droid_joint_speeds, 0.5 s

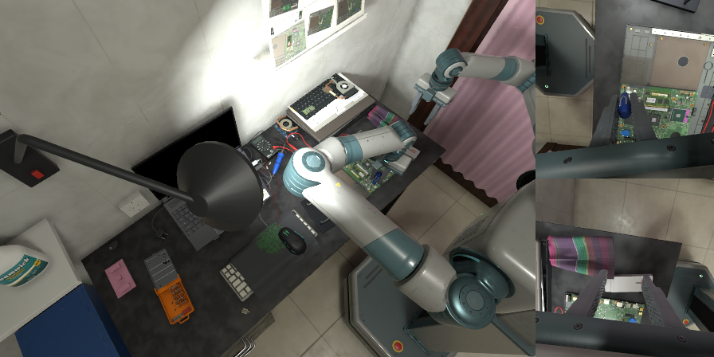R joints 67 61 -58 122 87 -106 -32, 497 -347 147, 0 0 -100, -100 1 0, 60. L joints 101 11 -104 120 94 -75 -150, 433 -29 118, 0 1 -100, 97 23 0, 19. Torso joints 626. Base. Camera 252 577 1131, 39 -27 -88, -65 -76 -5

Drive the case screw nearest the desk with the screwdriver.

[0.00, 0.00, 0.00, 0.00, 0.00, 0.00, 0.00, 0.53, 0.05, -0.01, -0.02, 0.00, 0.05, 0.03, 1.20, 1.00, 0.001, 0.000, 0.000, 0.000]
